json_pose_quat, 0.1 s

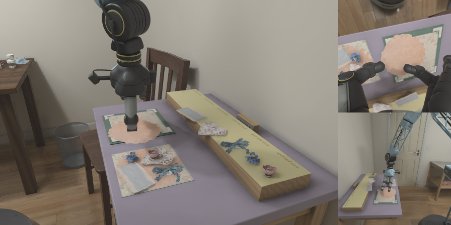R 671 -5 60, -1 15 -99, -1 99 15, 45, tips 0 -37 162, 30 122 159, 0 32 160, -30 123 159. Base. Camera 708 -638 373, 10 90 -42, 99 -10 1
{"arm": {"position": [0.671, -0.005, 0.060], "rotation": [0.003, 0.005, -0.997, -0.075], "gripper": 0.045, "thumb": [0.000, -0.037, 0.162], "index": [0.030, 0.122, 0.159], "middle": [0.000, 0.032, 0.160], "ring": [-0.030, 0.123, 0.159]}, "base": [0.000, 0.000, 0.000]}

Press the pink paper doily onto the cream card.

{"arm": {"position": [0.671, -0.009, 0.057], "rotation": [0.004, 0.005, -0.997, -0.078], "gripper": 0.048, "thumb": [0.000, -0.036, 0.158], "index": [0.030, 0.125, 0.157], "middle": [0.000, 0.034, 0.160], "ring": [-0.030, 0.124, 0.156]}}
